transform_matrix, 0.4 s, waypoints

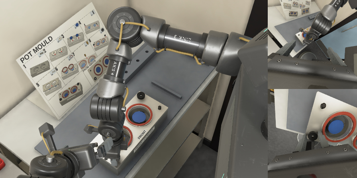R 447 -112 919, 0 0 -100, 15 -99 0, 39. L 459 36 1234, -4 -75 -66, -92 -24 32, 110. Base. Camera 223 426 2001, 17 -61 -78, -97 -26 -1
right matrix: 0.989 0.147 0.002 0.447 0.147 -0.989 0.002 -0.112 0.002 -0.002 -1.000 0.919; gripper: 0.039
left matrix: 0.402 -0.915 -0.037 0.459 -0.615 -0.240 -0.751 0.036 0.679 0.324 -0.659 1.234; gripper: 0.110
base: 0.000 0.000 0.000

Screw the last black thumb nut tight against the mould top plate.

right matrix: 0.516 0.857 0.003 0.447 0.857 -0.516 0.004 -0.112 0.005 0.001 -1.000 0.918
left matrix: 0.401 -0.915 -0.037 0.458 -0.615 -0.239 -0.751 0.036 0.679 0.324 -0.659 1.233
base: 0.000 0.000 0.001
